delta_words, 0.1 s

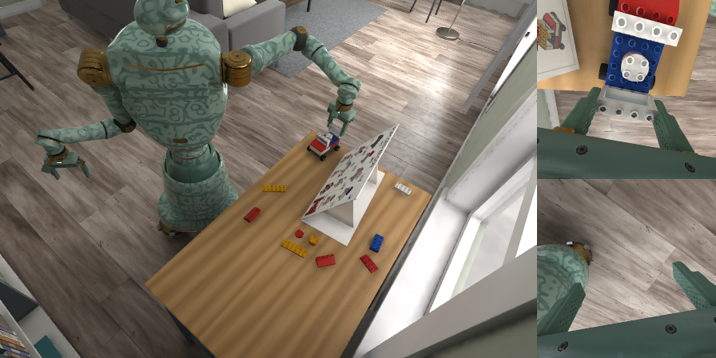R -778 1060 844, 0 100 -1, -99 0 -14, 110. L 350 901 1032, -2 100 0, -67 -2 74, 63. Base. Camera 1741, 4 78 63, 100 -6 0

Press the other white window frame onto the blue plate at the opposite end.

R right 0 L down 7 tipright 1 close 10 B500500500
